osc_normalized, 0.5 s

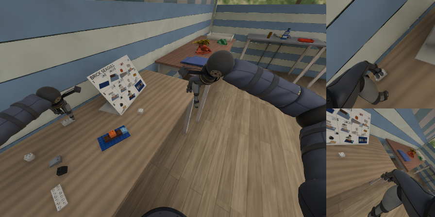R 547 -195 242, 0 0 -100, 100 0 0, 96, tips 15 -12 123, 21 106 124, 4 106 125, -13 107 122, -28 104 102. L 650 464 96, 0 0 -100, -75 -66 0, 44, tips 15 -17 124, 23 -76 125, 6 -76 125, -10 -40 66, -21 -39 59. Base. Camera 133 -10 562, 74 -8 -67, -11 -99 0

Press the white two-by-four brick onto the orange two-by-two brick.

[0.000, 0.000, 0.000, 0.000, 0.000, 0.000, -1.00, 0.000, 0.000, 0.000, 0.000, 0.000, 0.000, 0.000, 0.000, 0.000, 0.000, 0.000, 0.000, 0.000, 0.000, 0.000, 0.215, 0.450, -0.155, 0.004, 0.000, 0.120, 0.10, 0.000, 0.000, 0.000, 0.000, 0.000, 0.000, 0.000, 0.000, 0.000, 0.000, 0.000, 0.000, 0.000, 0.000, 0.000, 0.000, 0.000, 0.000]
